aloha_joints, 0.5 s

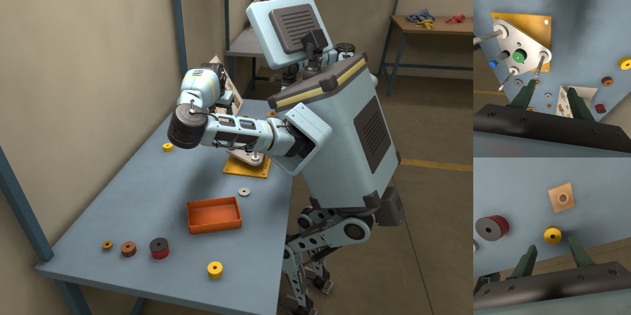R joints 143 71 -110 136 96 -86 45, 361 -298 76, -1 0 -100, 31 -95 0, 62. L joints 148 56 -95 124 -64 78 -8, 407 170 204, 7 -31 -95, 97 22 0, 63. Torso joints 370. Base. Camera -302 1062 774, 48 -67 -56, -82 -58 -1
[2.579, 0.969, -1.663, 2.170, -1.118, 1.357, -0.138, 0.57, 2.489, 1.243, -1.926, 2.372, 1.681, -1.502, 0.789, 0.56, 0.370, 0.000, 0.000, 0.000]

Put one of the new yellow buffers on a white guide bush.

[2.462, 0.813, -1.761, 1.787, -1.237, 1.429, -0.398, 0.57, 2.487, 1.243, -1.928, 2.373, 1.679, -1.500, 0.789, 0.56, 0.371, 0.000, 0.000, 0.000]
